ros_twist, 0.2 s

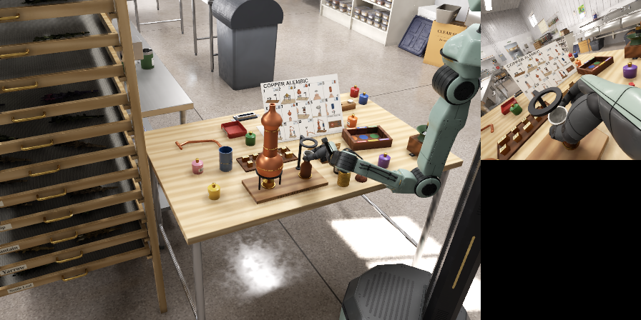R 543 9 135, 83 -16 -54, -20 -98 -1, 28, tips 19 23 149, 20 87 151, 8 53 78, -13 51 69. Base. Camera 151 1551 1133, 35 -76 -55, -90 -43 1

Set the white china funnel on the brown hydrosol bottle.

twist: {linear: {x: -0.042, y: 0.009, z: 0.010}, angular: {x: 0.00, y: 0.00, z: 0.00}}
gripper: {position: 0.030}
thumb: {thumb_x: -0.002, thumb_y: -0.006, thumb_z: 0.000}
index: {index_x: -0.001, index_y: 0.007, index_z: 0.001}
middle: {middle_x: 0.000, middle_y: 0.000, middle_z: 0.000}
ring: {ring_x: 0.000, ring_y: 0.000, ring_z: 0.000}
cmd_vel: {linear: {x: 0.000, y: 0.000}, angular: {z: 0.00}}
